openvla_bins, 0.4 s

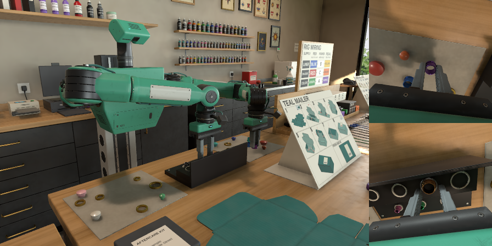R 73 111 867, 1 97 24, -77 16 -62, 36. L 307 92 1082, 2 97 23, -77 16 -62, 21. Base. Camera 1250, -2 -97 -24

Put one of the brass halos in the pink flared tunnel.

65 120 116 128 128 128 83 94 99 86 128 128 127 25 128 128 128
